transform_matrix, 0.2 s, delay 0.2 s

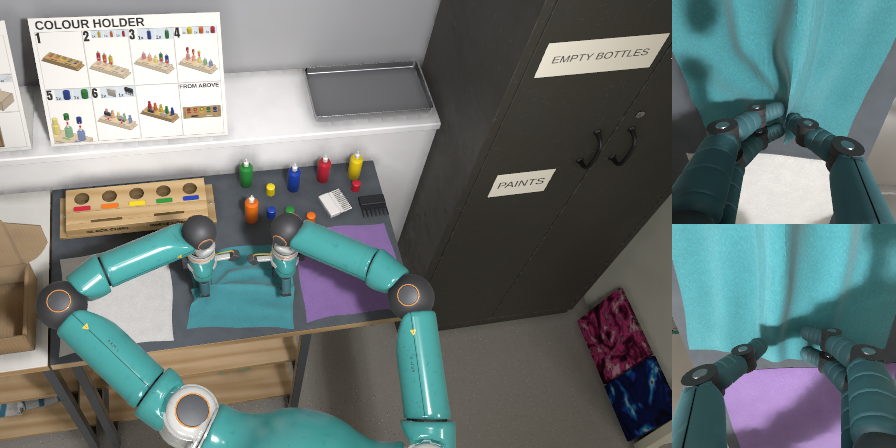R 516 135 33, 2 1 -100, 93 37 2, 32, tips 0 -25 146, 12 24 147, -12 24 147. L 458 308 41, 1 0 -100, -93 -37 -1, 0, tips 0 9 147, 12 -8 148, -12 -6 147. Base. Camera -301 22 1526, 56 1 -83, 17 -98 11
right matrix: -0.370 0.929 0.017 0.516 0.929 0.370 0.009 0.135 0.002 0.019 -1.000 0.033; gripper: 0.032; thumb: 0.000 -0.025 0.146; index: 0.012 0.024 0.147; middle: -0.012 0.024 0.147
left matrix: 0.368 -0.930 0.013 0.458 -0.930 -0.368 0.005 0.308 0.000 -0.013 -1.000 0.041; gripper: 0.000; thumb: 0.000 0.009 0.147; index: 0.012 -0.008 0.148; middle: -0.012 -0.006 0.147
base: 0.000 0.000 0.000

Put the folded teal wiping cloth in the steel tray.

right matrix: -0.370 0.929 0.017 0.516 0.929 0.370 0.009 0.135 0.002 0.019 -1.000 0.032
left matrix: 0.368 -0.930 0.012 0.458 -0.930 -0.368 0.005 0.308 0.000 -0.013 -1.000 0.045; thumb: 0.000 0.002 0.144; index: 0.012 -0.002 0.145; middle: -0.012 0.000 0.145
